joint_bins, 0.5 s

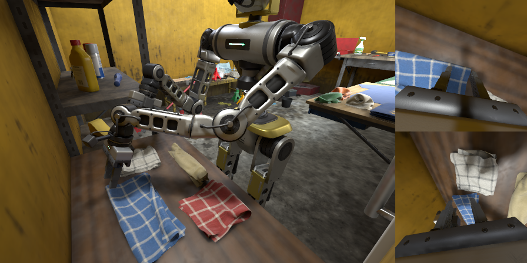R joints 16 5 -15 122 13 -104 -69, 453 -121 972, 48 21 -85, -87 2 -49, 41. L joints 48 -6 -46 57 13 -81 -131, 584 -1 880, 40 3 -92, 11 -99 2, 44. Torso joints 484. Base. Camera 579 518 1269, -45 -76 -46, -85 52 -2

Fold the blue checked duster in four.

128 128 128 128 128 128 128 95 139 110 124 78 127 154 122 102 128 128 128 128
